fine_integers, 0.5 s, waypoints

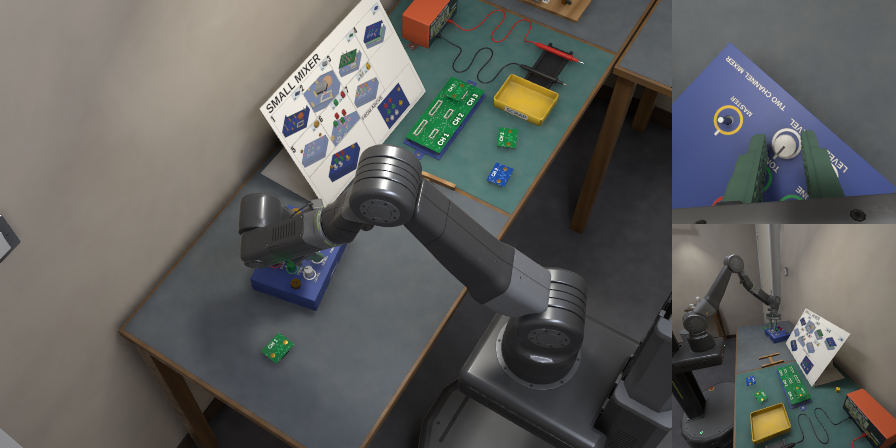R 555 62 84, -22 -36 -90, -85 53 0, 26. Base. Camera -75 752 1652, 34 -41 -85, -83 -56 -6
55458,6244,8430,13337,-23960,2992,2591,0,0,0

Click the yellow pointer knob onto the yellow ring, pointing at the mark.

55615,-1219,11853,6678,-25834,1279,4008,-3,0,4
